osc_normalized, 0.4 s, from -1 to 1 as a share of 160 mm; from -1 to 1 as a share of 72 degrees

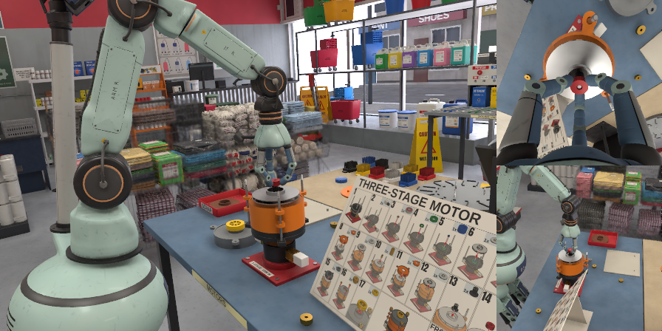R 375 -86 1042, 0 0 -100, 98 18 0, 22, tips 0 -19 146, 17 9 146, -16 10 146. Base. Camera -186 -898 1327, 50 83 -24, 85 -53 -8

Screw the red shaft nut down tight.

[0.000, 0.000, -0.003, 0.005, 0.005, -0.711, 0.91, 0.000, 0.000, 0.000, 0.000, 0.000, 0.000, 0.000, 0.000, 0.000, 0.000, 0.000, 0.000]
